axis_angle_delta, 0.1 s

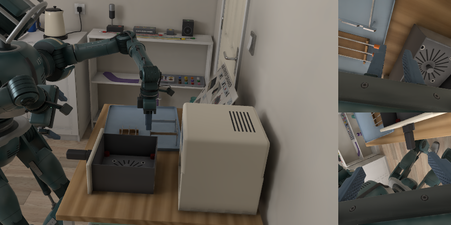R 409 -171 1079, -14 70 -70, 27 -65 -71, 110. L 519 195 915, 0 -1 -100, 53 -85 1, 30. Base. Camera 1090 -911 1587, -36 82 -44, 90 43 5

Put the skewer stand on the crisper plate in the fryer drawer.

right position: 0.0 0.0 0.0
left position: 0.0 5.7 -0.1; rotation: 0.28 0.14 -0.95 1.6
base: 0.0 0.0 0.0
